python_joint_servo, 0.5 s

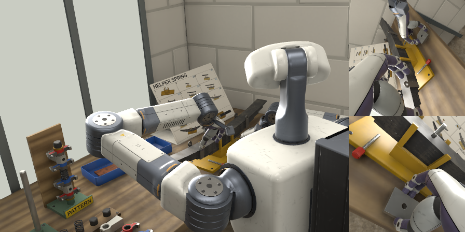R joints 42 64 -45 102 63 -58 14, 572 -340 821, 0 0 -100, 96 29 0, 44, tips 15 17 124, 23 76 125, 6 77 125, -10 41 57, -22 41 51. L joints 104 18 -94 111 66 -59 22, 497 -87 986, 41 12 -91, -30 95 0, 66, tips 15 -6 124, 23 -88 125, 6 -87 125, -10 -40 66, -22 -39 60. Torso joints 608. Base. Camera -501 608 1598, 80 -46 -38, -52 -85 -9
right.servo_j([0.736, 1.122, -0.783, 1.784, 1.098, -1.012, 0.253])
right.gripper.move(0.044)
right.move_thumb(0.015, 0.017, 0.124)
right.move_index(0.023, 0.076, 0.125)
right.move_middle(0.006, 0.077, 0.125)
right.move_ring(-0.010, 0.041, 0.057)
right.move_little(-0.022, 0.041, 0.051)
left.servo_j([1.816, 0.321, -1.639, 1.937, 1.145, -1.034, 0.391])
left.gripper.move(0.066)
left.move_thumb(0.015, -0.006, 0.124)
left.move_index(0.023, -0.088, 0.125)
left.move_middle(0.006, -0.087, 0.125)
left.move_ring(-0.010, -0.040, 0.066)
left.move_little(-0.022, -0.039, 0.060)
torso.move(0.608)
base.move(0.000, 0.000, 0.000)

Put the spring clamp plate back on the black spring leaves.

right.servo_j([0.897, 1.131, -0.717, 1.821, 1.202, -1.220, 0.247])
right.gripper.move(0.029)
right.move_thumb(0.017, 0.043, 0.118)
right.move_index(0.022, 0.063, 0.123)
right.move_middle(0.006, 0.064, 0.122)
right.move_ring(-0.011, 0.042, 0.056)
right.move_little(-0.021, 0.041, 0.051)
left.servo_j([1.816, 0.321, -1.639, 1.938, 1.144, -1.034, 0.392])
left.move_ring(-0.010, -0.040, 0.065)
left.move_little(-0.021, -0.039, 0.060)
